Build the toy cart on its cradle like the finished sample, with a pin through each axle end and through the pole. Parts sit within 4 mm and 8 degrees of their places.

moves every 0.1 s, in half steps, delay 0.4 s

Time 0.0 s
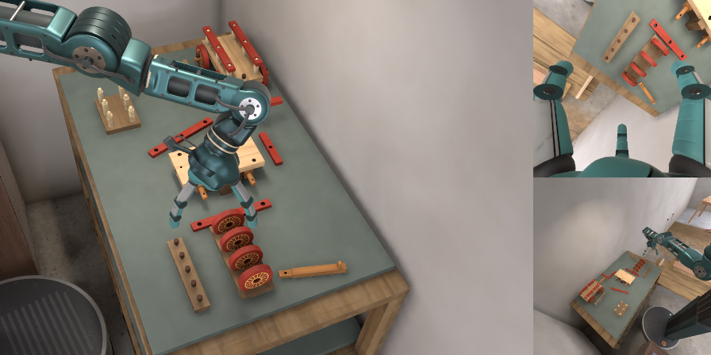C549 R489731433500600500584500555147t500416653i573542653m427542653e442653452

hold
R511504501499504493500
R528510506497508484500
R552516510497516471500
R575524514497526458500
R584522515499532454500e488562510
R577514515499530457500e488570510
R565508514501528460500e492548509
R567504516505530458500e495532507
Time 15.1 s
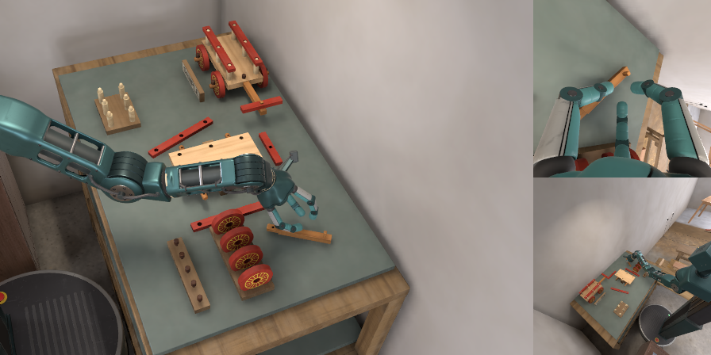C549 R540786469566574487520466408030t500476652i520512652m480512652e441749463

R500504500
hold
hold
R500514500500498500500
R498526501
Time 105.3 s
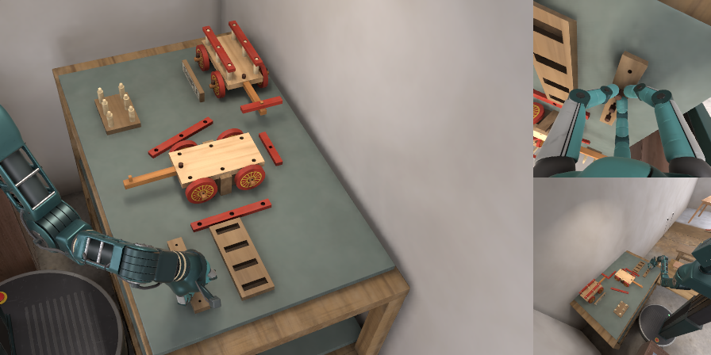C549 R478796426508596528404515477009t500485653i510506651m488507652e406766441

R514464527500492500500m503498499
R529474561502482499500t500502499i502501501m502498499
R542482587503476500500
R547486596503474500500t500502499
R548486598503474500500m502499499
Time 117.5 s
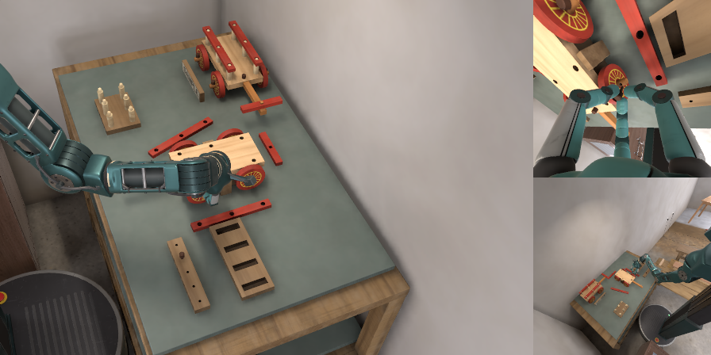C549 R482783485487593533439519423010t500486652i511506650m487507652e413740461

R501502504503500497500
R501502504
R500504503
R500506500
R500508500
R500508500
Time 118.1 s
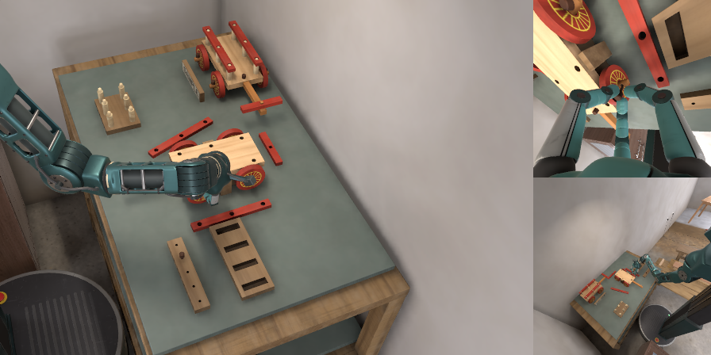C549 R482783486489593536439522424010t500486652i511506650m487507652e412741461

R498508501
hold
hold
hold
R500508500t500502499m501499499
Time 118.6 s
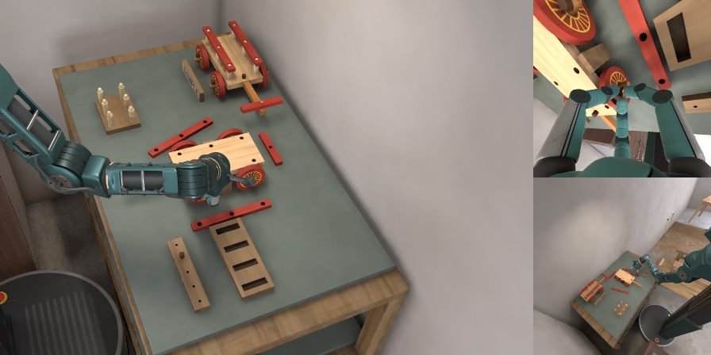C549 R482785486489593536439522424010t500486652i511506650m487507652e412741461

R500514500t500499500m501500500
R498512501i501501500m499500500
Rt500498500i502501500m499501500
R500502500t500498500i503502500m498501500
R502500499i501501500m498501500
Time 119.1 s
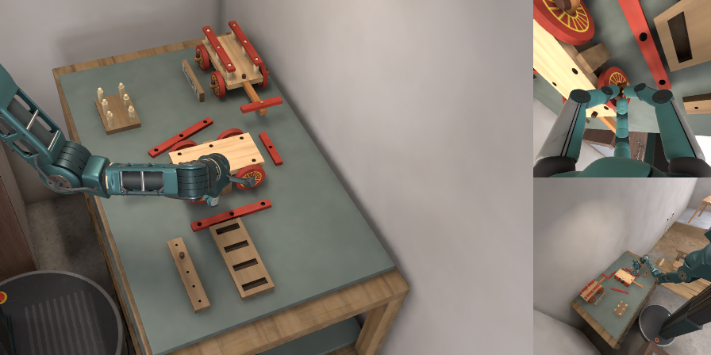C549 R482787486489593536439522424011t500486652i511506650m487508652e412741461

hold
R502498496t500499500
R502490493t500499500i502501501
R502482490t500499500i503502502
R505474491t500499500
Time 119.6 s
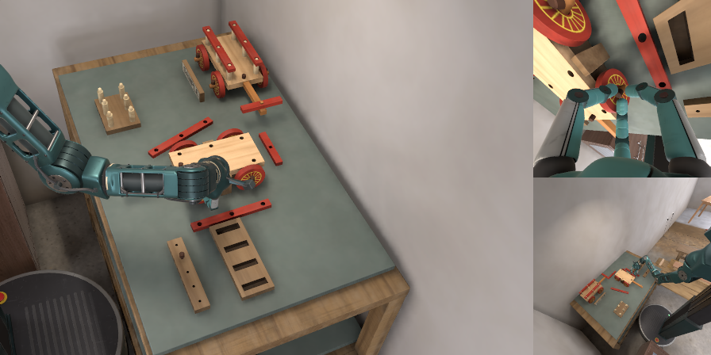C549 R482788486489593536439522424016t500483652i513507650m485509652e412741461

R504474492
R502482496m499500500
hold
hold
hold
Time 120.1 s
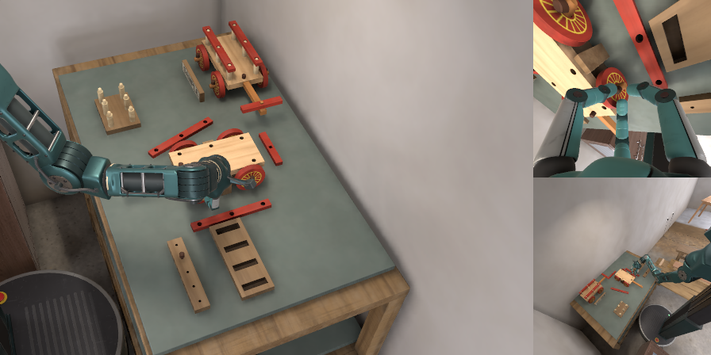C549 R482784484489593536439522424019t500482652i515509652m484509652e413740460

R496500488493498501500
R492502471484494500500
R487504452476490499500
R481506438469488499500
R479508432464488500500
R478508431463486502500
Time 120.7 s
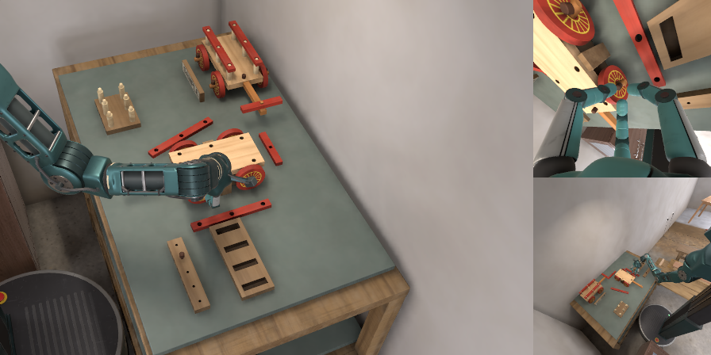C549 R482782482488594532440519423020t500481652i515509652m484509652e413740460

R478508431463486502500
R478508431463486502500
R478508431464486500500
R479510435467488501500
R484518451474490500500
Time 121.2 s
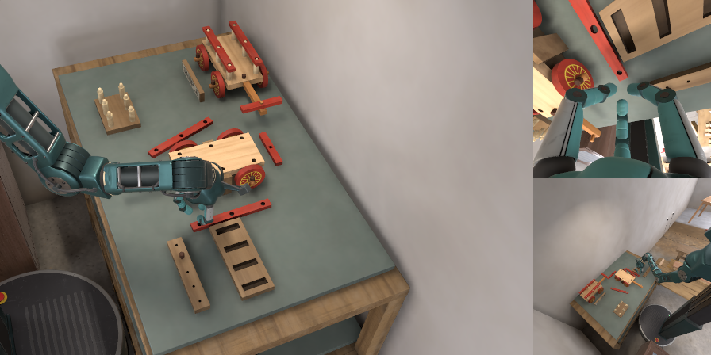C549 R477784465487599504449496414020t500481652i515509652m484509652e412741459

R490524472483494501500
R496518488
R500508497
hold
hold
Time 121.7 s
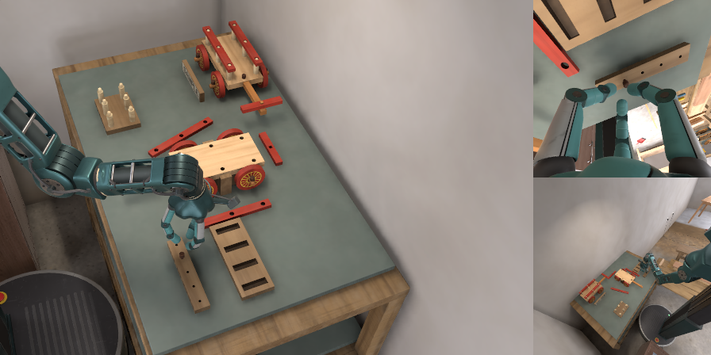C549 R472788449488596476458473414020t500481652i515509652m484509652e408743459

R500512503
R500524503
R498530501
R500528500
R500518500
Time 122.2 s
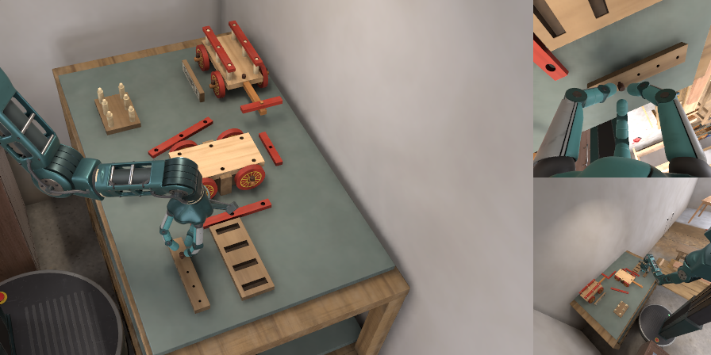C549 R472790448487596474458471414020t500481652i515509652m484509652e408743460

hold
hold
Rt500504500i496498500m504498500
hold
Rt500504500i496498500m504498500
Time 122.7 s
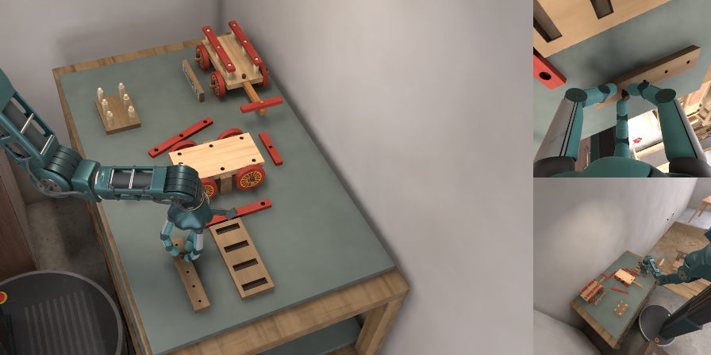C549 R472795448487596474458471414020t500482652i515509652m484509652e407743460

Rt500501500i499499499m502499499
Rt500501499i497498498m504498498
hold
Rt500502499i496497498m504498498
hold
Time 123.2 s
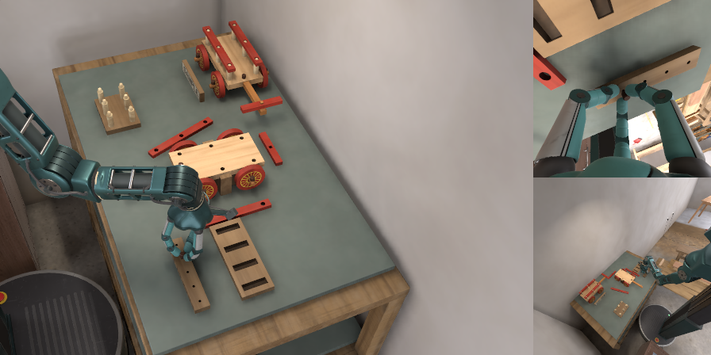C549 R472796448487596474458471414012t500486652i513507652m487508653e407743460

hold
hold
hold
hold
hold
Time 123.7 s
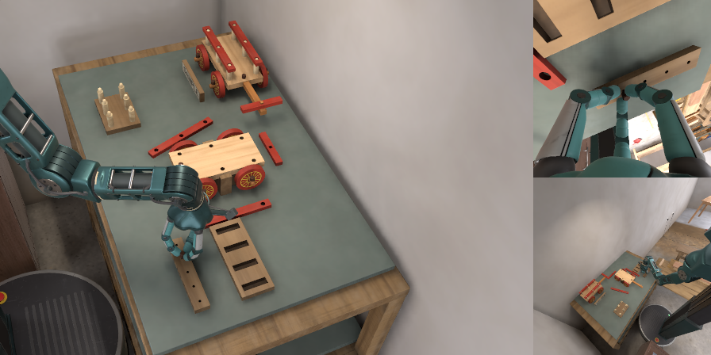C549 R472796448487596474458471414010t500488651i512507652m487507652e407743460

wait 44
R500496500
R500480500
R499458506500498500500
R496440527499492498500
R494434553499484498500
R490448583499476498500
R488464602497470497500
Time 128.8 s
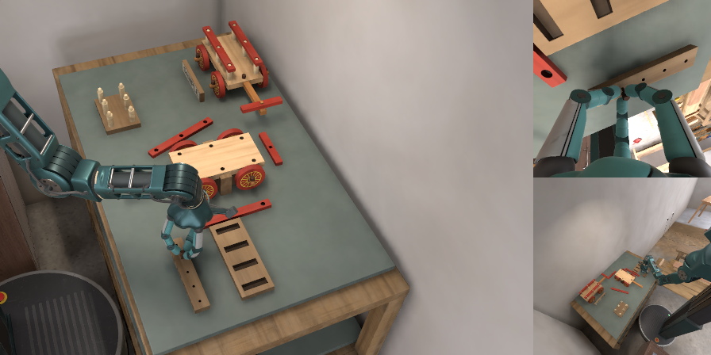C549 R472792449488596474458471414010t500488651i512507652m487507652e408743460

R485476612497466497500
R486476614497466497500
R486476614500466497500
R487474611500468497500
R487474611500468497500
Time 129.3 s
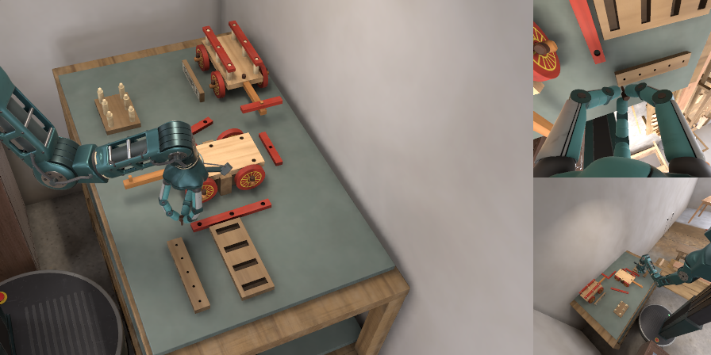C549 R470780469497595470477470407010t500488651i512507652m487507652e406744468

R488474612499466496500
R485476612499466496500
R485478612497466497500
R487484611499468498500
R488494610499468498500
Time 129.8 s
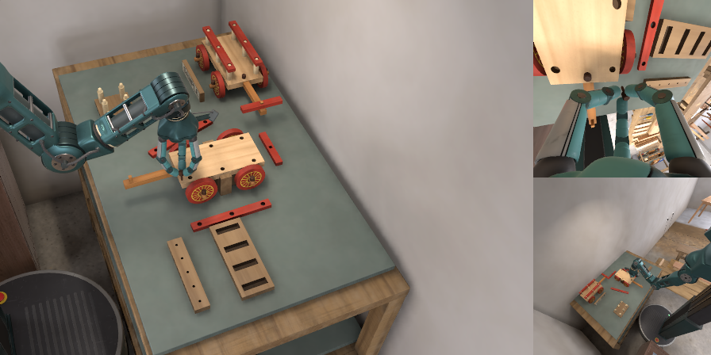C549 R466773498509595470504469405010t500488651i512507652m487507652e407743479

R489530591497472503500
R493562567495478507500
R496570537
R500558513498496504500
R500534500
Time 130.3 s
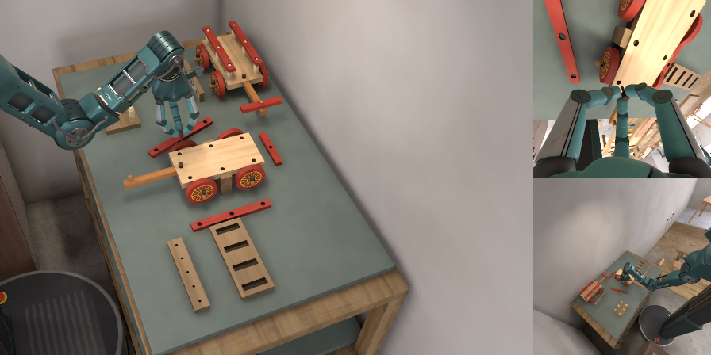C549 R463772526519594471530466411010t500488651i512507652m487507652e408739492

hold
hold
hold
hold
hold
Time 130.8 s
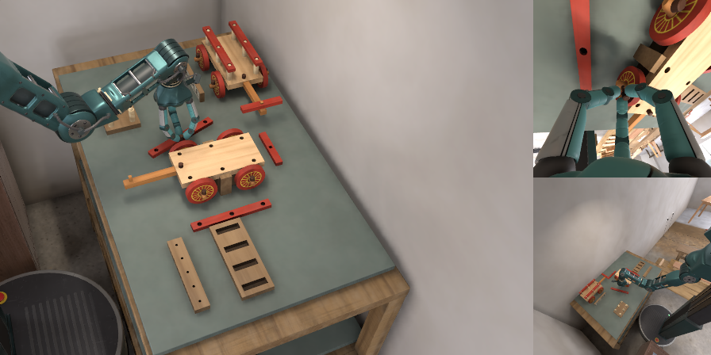C549 R463783530517594469536465413010t500488651i512507652m487507652e408738494

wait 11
R502500499500500503500
R502500496498500504500
R502500496497500503500
R500500497
R500502497498500501500
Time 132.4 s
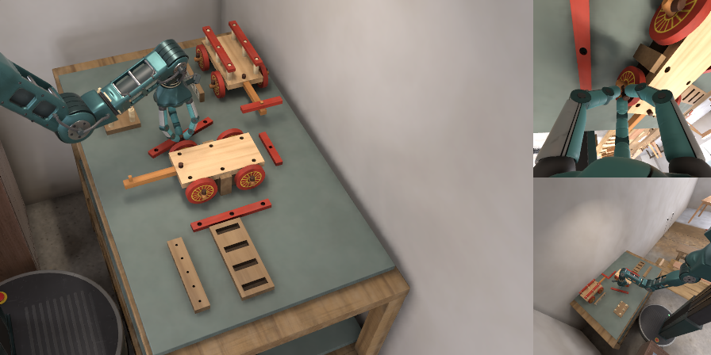C549 R463783530517594470536465413010t500488651i512507652m487507652e408738494

R500504497
R500506500
R500506500
R500508500
R500506500
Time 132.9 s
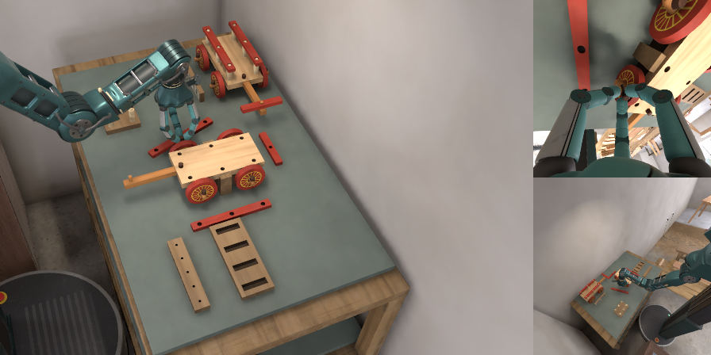C549 R463784529515594468537465414010t500488651i512507652m487507652e409737494

R500504500
hold
hold
hold
hold
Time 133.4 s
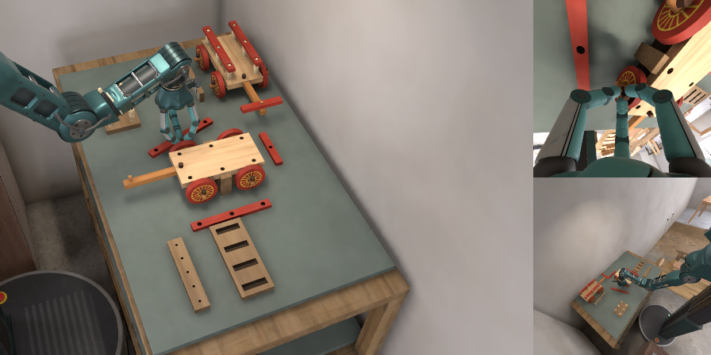C549 R463785529515594468537465414010t500488651i512507652m487507652e408738494

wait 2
R502508499
R502514499t500498500i499499499m502499499
R500512497t500495501i502501500m498501500
R500506500t500493502i504502501m497502501
Ri504502501m496502501
R498500501
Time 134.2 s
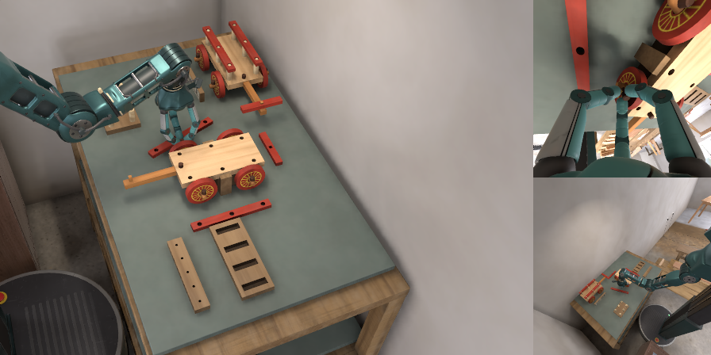C549 R463787529515594468537465414010t500488651i512507652m487507652e408738494

R498498501
R498498504
R498490507
R496482508
R496474508
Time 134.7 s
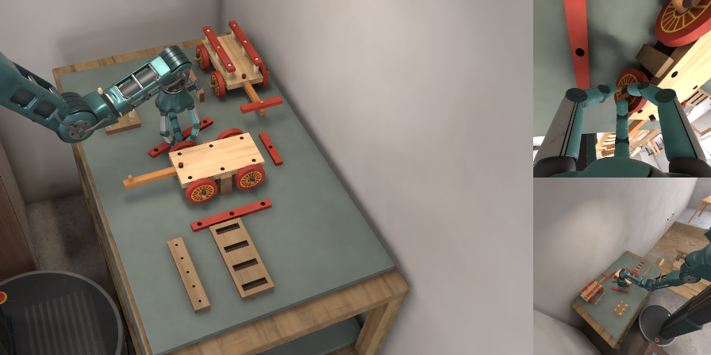C549 R463788529515594468537465414021t500481653i516509653m484509653e408738494

R498474507
R498482504
hold
hold
hold
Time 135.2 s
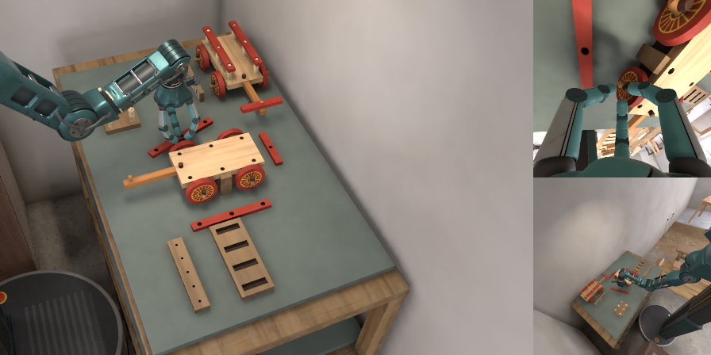C549 R462783531515594468537465414021t500481653i517510653m483510653e409737495

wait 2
R487498516503502500500t500498500i502501500m498501500
R469498535507502502500
R447496558511504504500
R434494574515506506500
R426492583518508506500
R423494583518508506500
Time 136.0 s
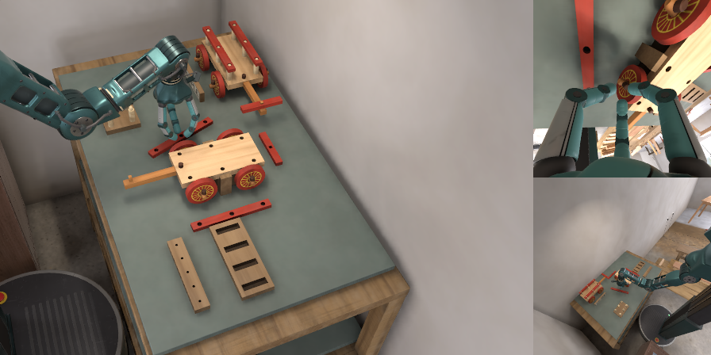C549 R460782533514594469536466413023t500480653i517510653m482510653e407737496

R423494583516508507500
R424494581518508506500
R426492583518508506500
R423494583518508506500
R424494584518508506500
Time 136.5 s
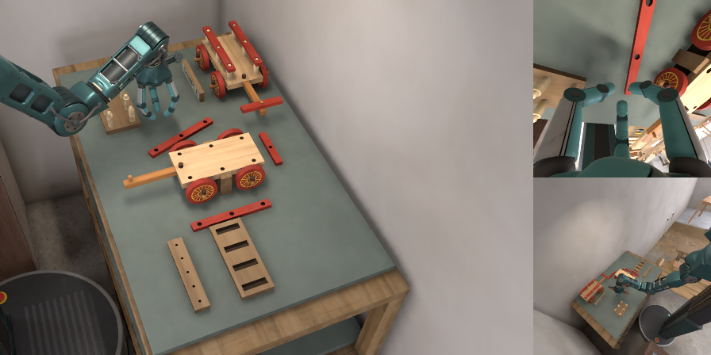C549 R443781553508598481532479408025t500479653i518511653m481511653e400739501

R429498578515508506500
R448508557512506506500
R468516534510502502500
R487516513
hold
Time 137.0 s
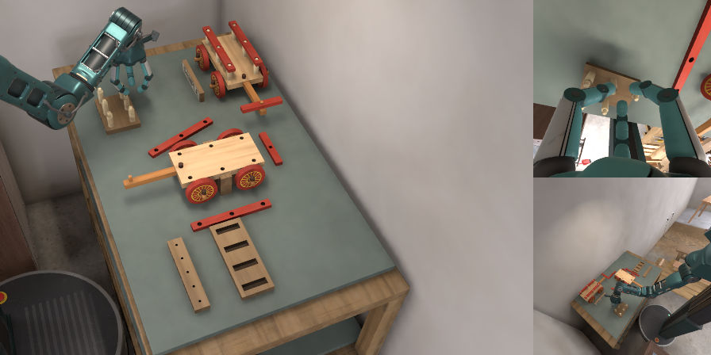C549 R423779574502600495526495404025t500479653i518511653m481511653e393739506

hold
hold
R498512501
R497522500t500504500i497498500m503498500
R497532500t500506500i495497500m505497500
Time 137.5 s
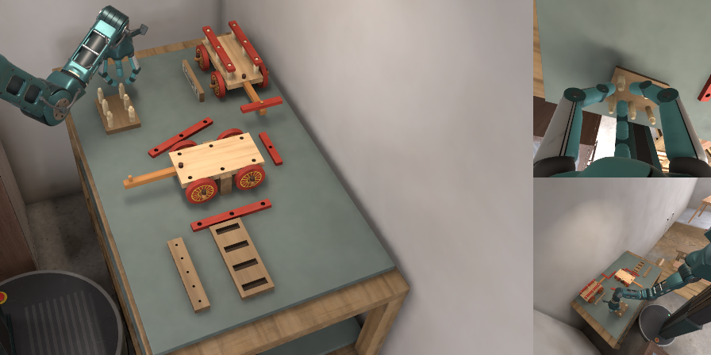C549 R417782581501600500525500403025t500479653i518511653m481511653e391739507

R498534501t500506500m505497500
R500532500t500506500i495497500m506497500
R500526500t500506500i495497500m506497500
R500516500t500501499i498499499m502499499
Rt500505497i493496496m507496495
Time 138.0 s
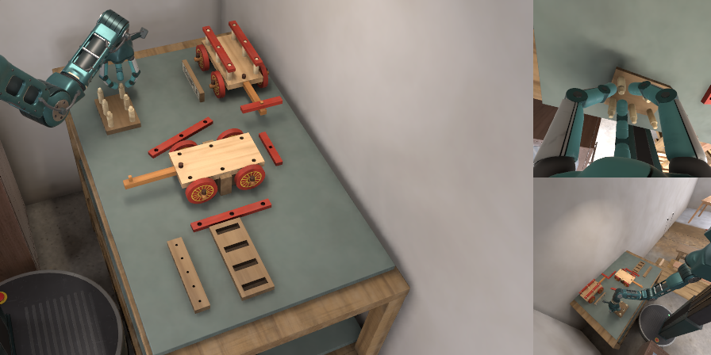C549 R417786581500600500525500403018t500484653i515509653m485509653e391739506

R500502497t500509495i488493493m513493492
Rt500511494i486492491m515491491
hold
Rt500510495
R500496500
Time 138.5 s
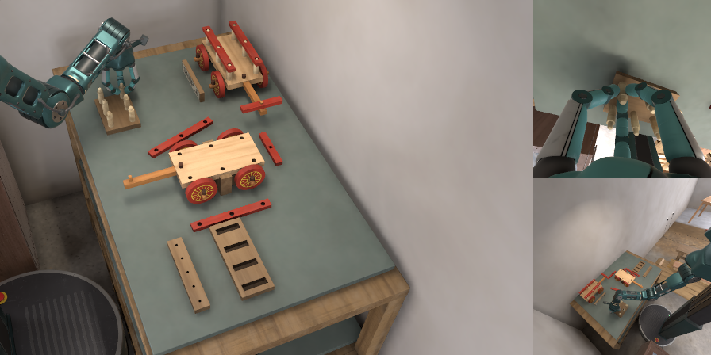C549 R416791581501600500525500403011t500487652i513507653m487507653e390740505

R500480500
R506460498500502500500
R530452483500508500500
R559458468500514500500
R582470452498520501500
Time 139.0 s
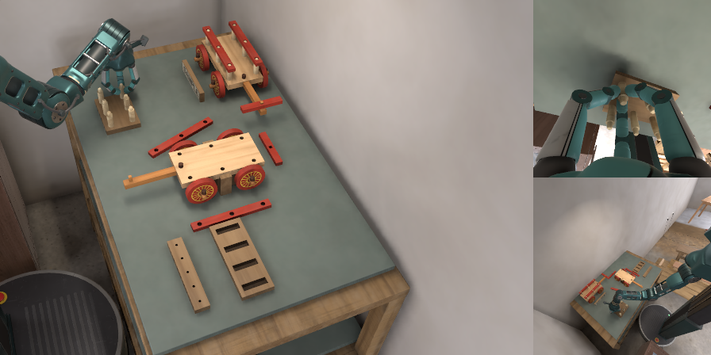C549 R416791581500600500525500403010t500488652i512507652m488507653e390740505

R593476446498522501500
R597480445500522500500
R597480445500522500500
R595482446499524498500
R595480446499524498500
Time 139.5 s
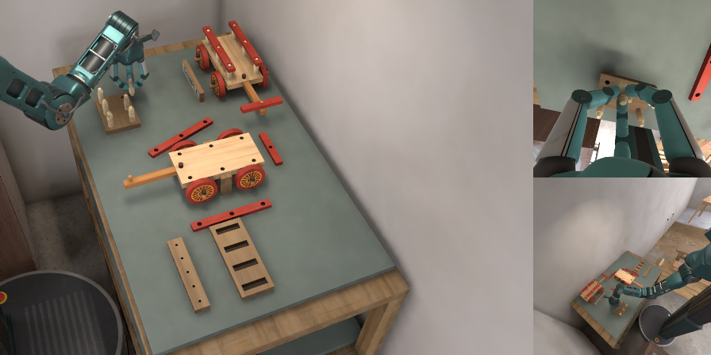C549 R429781574500600500514500401010t500488652i512507652m488507653e396739503

R595482446500522500500
R597482445500522500500
R596482443499524498500
R597480445499524498500
R595480446500522500500
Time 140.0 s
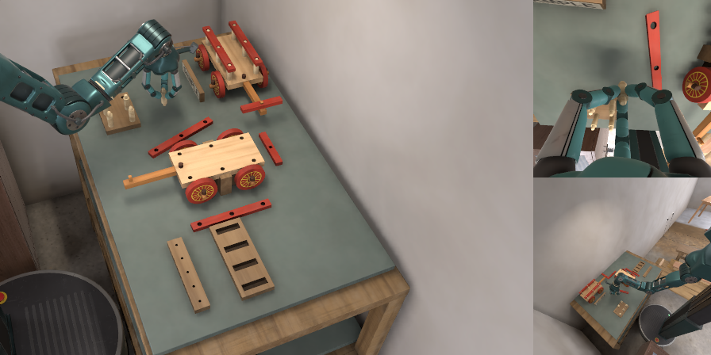C549 R454776560500600500494500400010t500488652i512507652m488507653e407736499

R597480445500522500500
R594482445499522498500
R594482445499522498500
R589488448500522500500
R580496453500520500500
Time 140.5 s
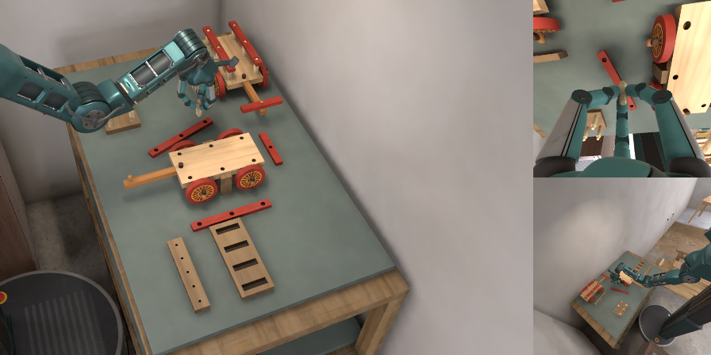C549 R478771546500600500474500403010t500488652i512507652m488507653e421729496

R553516470499512498500
R526530487499506498500
R506526498
hold
hold
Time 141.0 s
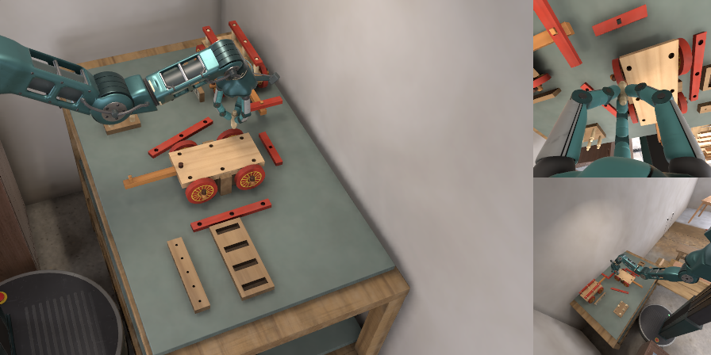C549 R501769533499600500456499410010t500488652i512507652m488507653e433718492

hold
Ri486493492m515492491
R500504500i486493492
R501506502i486494492
R500506500i486494492
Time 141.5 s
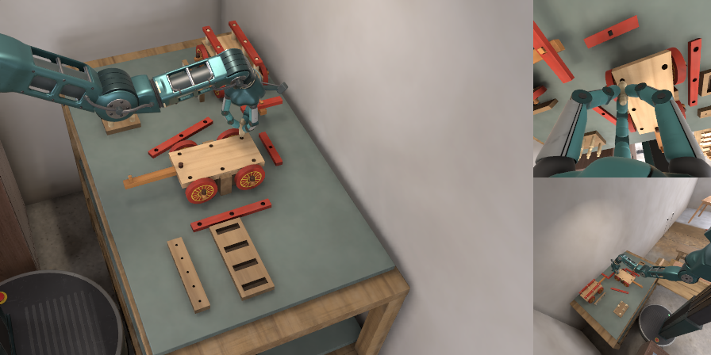C549 R503772532500600499455499411010t500488652i512507652m488507653e434718492

R500504500i486494492
R500506500i486494492
R500510500i486494492
R498512501i486494492
R498512501i486494492
